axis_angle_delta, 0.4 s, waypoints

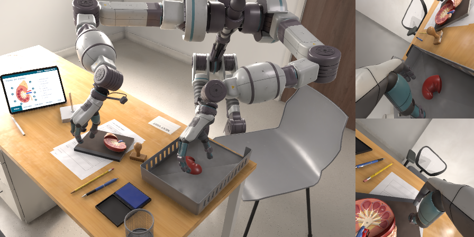R 650 -645 46, -10 -9 -99, 64 -77 0, 13, tips 22 34 153, 23 82 155, 9 54 93. L 805 -227 57, 34 23 -91, -57 82 0, 93, tips 21 -1 153, 30 -113 155, 6 -115 155. Camera 1659 -387 839, -82 8 -57, 6 100 4

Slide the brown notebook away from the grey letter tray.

right position: -0.2 0.3 -1.1; gripper: 1.4; thumb: 0.0 0.0 0.1; index: 0.0 0.0 0.0; middle: 0.0 0.0 0.0
left position: -0.9 1.3 7.8; rotation: -0.51 0.71 0.50 5.2; gripper: 9.4; thumb: 0.0 0.0 0.0; index: 0.0 -0.2 0.0; middle: 0.0 0.1 0.0
